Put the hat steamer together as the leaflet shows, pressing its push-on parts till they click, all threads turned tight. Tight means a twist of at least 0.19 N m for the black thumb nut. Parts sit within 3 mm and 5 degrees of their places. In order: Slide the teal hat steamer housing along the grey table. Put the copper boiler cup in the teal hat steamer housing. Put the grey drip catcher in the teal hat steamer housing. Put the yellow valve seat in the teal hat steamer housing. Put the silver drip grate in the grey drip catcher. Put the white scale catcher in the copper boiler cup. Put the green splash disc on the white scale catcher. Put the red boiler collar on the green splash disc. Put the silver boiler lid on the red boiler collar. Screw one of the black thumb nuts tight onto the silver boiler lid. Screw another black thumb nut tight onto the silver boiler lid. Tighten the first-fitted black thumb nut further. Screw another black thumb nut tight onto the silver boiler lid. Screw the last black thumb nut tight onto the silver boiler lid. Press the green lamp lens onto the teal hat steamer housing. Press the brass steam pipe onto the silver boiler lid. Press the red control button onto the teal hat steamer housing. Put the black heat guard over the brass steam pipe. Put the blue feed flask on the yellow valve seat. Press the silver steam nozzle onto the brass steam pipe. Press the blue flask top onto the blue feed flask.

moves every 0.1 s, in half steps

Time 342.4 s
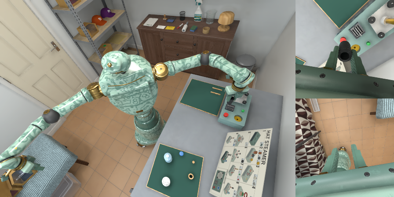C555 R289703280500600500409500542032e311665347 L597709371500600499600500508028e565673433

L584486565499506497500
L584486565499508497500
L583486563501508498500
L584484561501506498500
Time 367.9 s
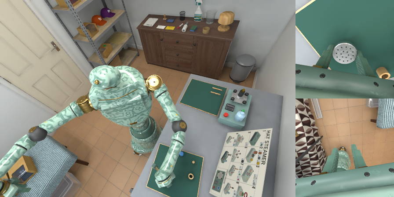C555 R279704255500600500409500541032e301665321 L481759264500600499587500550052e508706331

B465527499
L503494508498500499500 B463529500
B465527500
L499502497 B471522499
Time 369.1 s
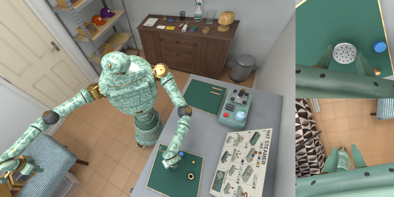C555 R289703277500600500409500541032e312665344 L491759286500600498587501549052e519706353

hold
hold
L504496506
L525490518500502500500
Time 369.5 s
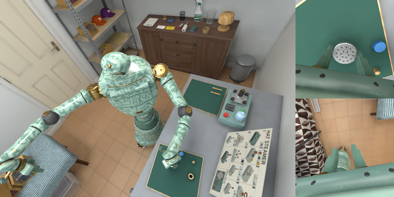C555 R289703277500600500409500541032e312665344 L492759287500600498587500549052e520706353

L551482535500506500500
L573474550500508500500
L584468559502508501500
L588466560502508501500
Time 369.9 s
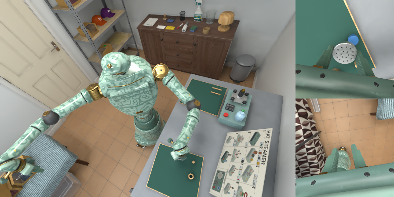C555 R290703277500600500409500541032e312665344 L508753298500600498590501544052e535705363

L588468560502510501500
L587468562503510499500
L587468562503510499500
L587466562502510501500
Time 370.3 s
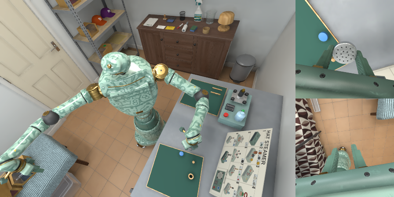C555 R289703277500600500409500541032e312665344 L527746311501600498593500537052e550701377

L587466562502510501500
L589468563503510499500
L587468564503512499500
L587466564500512500500e533476575
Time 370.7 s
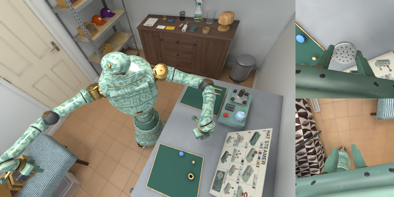C555 R289703277500600500409500541032e312665344 L545739325501600499596500529052e560694393

L585468563500510500500
L584468565503508499500
L584468565503508499500
L585468563500508500500
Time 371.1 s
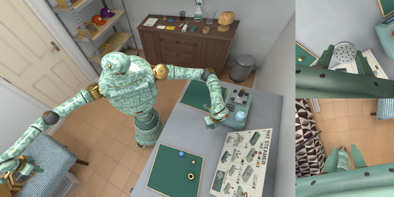C555 R289703277500600500409500541032e312665344 L564732339501600499597499522052e565688409

L584468565500506500500
L581466566500506500500
L581468566501506498500
L581468566501508498500
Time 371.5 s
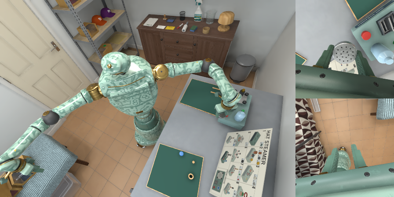C555 R289703277500600500409500541032e312665344 L582725353501600499598499517052e566679423

L581468568501508498500
L580468570500508500500
L577468571500508500500
L577468571503508499500
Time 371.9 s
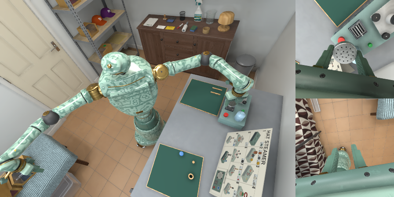C555 R289703277500600500409500541032e312665344 L599718369501600499599499511052e565672432

L577468571503508499500
L578468569501510498500
L578466569501510498500
L578468569501508498500
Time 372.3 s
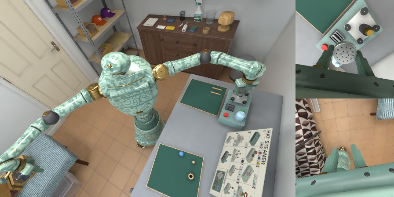C555 R289703277500600500409500541032e312665344 L616711384501600499600499504052e565670434

L573472565501508498500
L559486553501506498500
L539504537501504498500
L521526519
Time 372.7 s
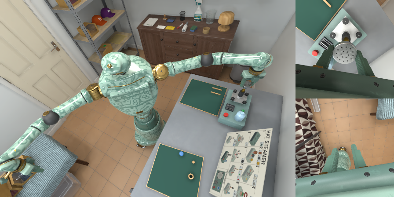C555 R290703277500600500409500541032e312665344 L627710395501600499600499500052e566673430

L508536507503502499500
L501526503
L500508500
hold
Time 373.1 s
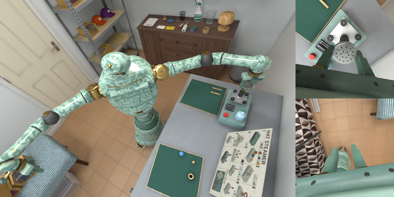C555 R289703277500600500409500541032e312665344 L628714395502600500600498499052e565672431

hold
L499502497497500501500
L499506497
L500506500
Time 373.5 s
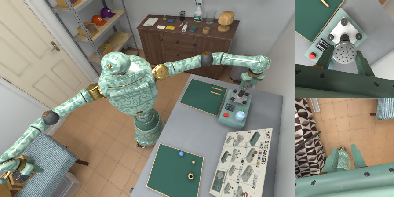C555 R289703277500600500409500541032e312665344 L628715395501600499600499499052e565673431

L500506500
L500508500
L500508500
L499504502
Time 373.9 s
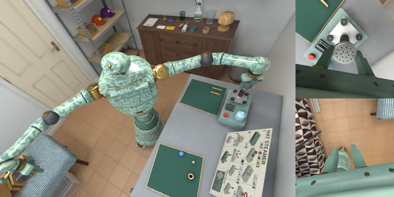C555 R289703277500600500409500541032e312665344 L628717395501600499600499499052e565673431

hold
hold
L500512500
L500524500
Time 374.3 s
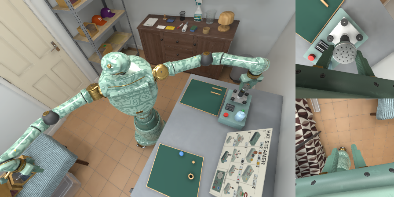C555 R289703277500600500409500541032e312665344 L628719395501600499600499499052e565672431

L500528500
L500530500499500502500
L500532500
L501532498
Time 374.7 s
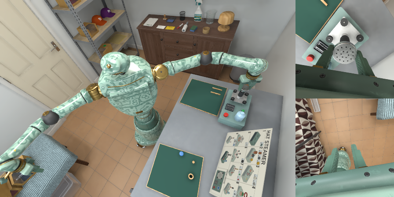C555 R289703277500600500409500541032e312665344 L628720395502600498600498500052e565672432

hold
hold
hold
L501510498
L500496500
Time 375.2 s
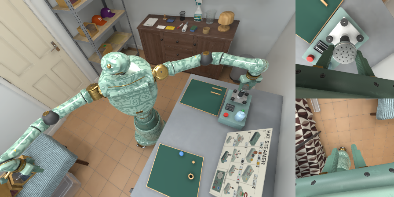C555 R289703277500600500409500541032e312665344 L628720395501600498600499499052e565672432

L500494500
hold
hold
L500492500
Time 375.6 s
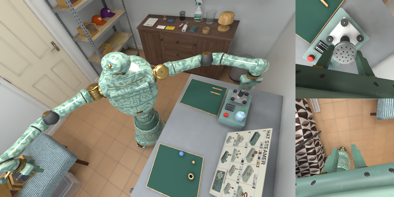C555 R290703277500600500409500541032e312665344 L628720395500600499600500499052e565673431

hold
hold
L500494500499500497510
L500494500499500497509
L499494502500500500500
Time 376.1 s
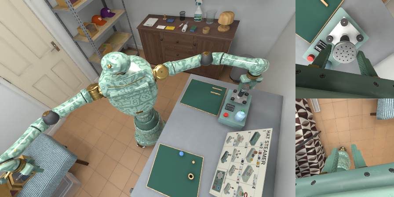C555 R289703277500600500409500541032e312665344 L628720395501600498600499499061e565672432

hold
L500496500
L501478498
L497458497
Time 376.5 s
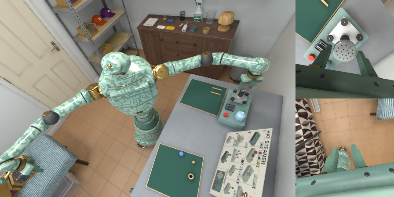C555 R290703277500600500409500541032e312665344 L628718395501600498600499499061e565673431

L492456488500498500500
L483466472500496500500
L471490448500494500500
L458512426500492500497
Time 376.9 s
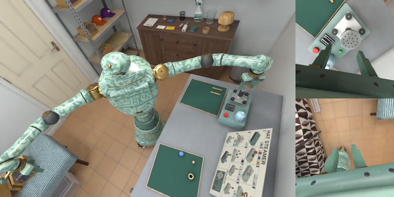C555 R289703277500600500409500541032e312665344 L624711388501600498600499502061e566674428

L452524415500490500500
L450526409500488500500
L448528409499488502500
L448526409499490502500
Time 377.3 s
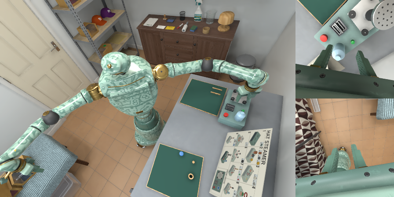C555 R289703277500600500409500541032e312665344 L614716369501600499599499511058e566679422

L448526409500490500500e499524448
L447526410500490500500
L444524413499490502500
L439526416499488502497
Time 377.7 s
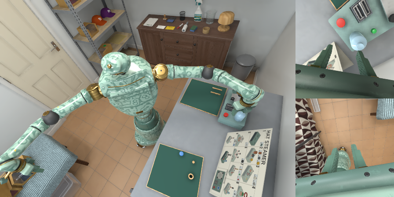C555 R289703277500600500409500541032e312665344 L602722349500600499598500519058e566684409

L433528420498488499500
L429528425498488499500
L425526430500488500500
L420526434499488502500
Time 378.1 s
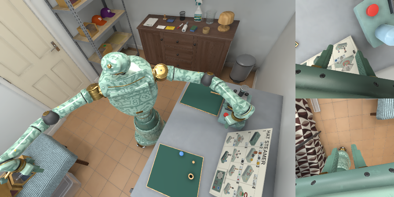C555 R289703277500600500409500541032e312665344 L586729331501600499596500528055e563689399

L416528439500488500500
L412528444500488500500
L408526451499490502500
L407526457499490502497
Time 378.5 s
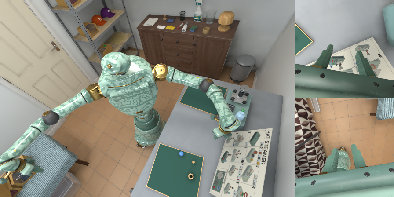C555 R289703277500600500409500541032e312665344 L567735319500600499593500536055e559693390

L403526462500488500500
L401526468500488500500
L400526471499490502500
L399526473499490502500e473524466
